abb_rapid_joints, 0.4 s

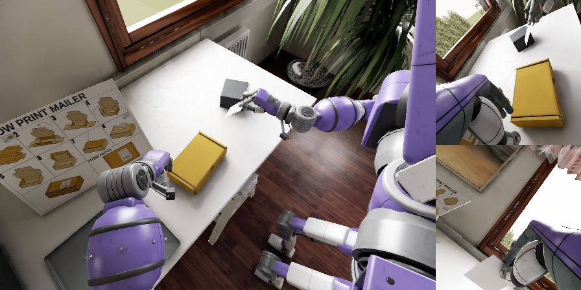R joints 12 57 -15 133 137 43 -94, 490 -259 892, 77 -3 -64, 64 4 77, 0, tips 15 39 124, 21 50 125, 4 51 125, -12 47 121. L joints 97 47 -66 97 88 -65 -20, 545 122 900, -1 1 -100, -44 90 2, 31, tips 15 -24 124, 21 -70 125, 4 -70 125, -12 -71 121. Torso joints 379. Base. Camera 302 250 1464, 26 -46 -85, -85 -53 3
T_ROB_R: MoveAbsJ [12.0,57.3,-15.0,132.9,136.7,42.6,-94.0], vmax, fine, tool0;
T_ROB_R: g_MoveTo 0.0;
T_ROB_R: Set_thumb [15.2,39.0,123.6];
T_ROB_R: Set_index [21.1,50.0,125.5];
T_ROB_R: Set_middle [4.4,50.8,125.0];
T_ROB_R: Set_ring [-12.2,47.0,120.9];
T_ROB_L: MoveAbsJ [97.1,47.0,-65.6,96.8,87.5,-64.6,-20.3], vmax, fine, tool0;
T_ROB_L: g_MoveTo 31.0;
T_ROB_L: Set_thumb [14.7,-24.0,123.7];
T_ROB_L: Set_index [20.9,-69.7,124.9];
T_ROB_L: Set_middle [4.4,-70.2,125.2];
T_ROB_L: Set_ring [-12.0,-70.9,121.4];
Set_torso [378.5];
Set_base [0.0,0.0,0.0];

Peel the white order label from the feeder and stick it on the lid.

T_ROB_R: MoveAbsJ [28.2,35.6,-35.3,130.9,128.6,56.0,-113.1], vmax, fine, tool0;
T_ROB_R: Set_thumb [16.0,47.3,120.8];
T_ROB_R: Set_index [20.1,43.9,123.6];
T_ROB_R: Set_middle [3.7,47.9,124.1];
T_ROB_R: Set_ring [-12.6,47.7,120.9];
T_ROB_L: MoveAbsJ [97.0,47.0,-65.6,96.8,87.5,-64.5,-20.4], vmax, fine, tool0;
T_ROB_L: Set_thumb [14.9,-24.2,123.7];
T_ROB_L: Set_middle [4.4,-70.1,125.0];
T_ROB_L: Set_ring [-12.0,-71.7,121.4];
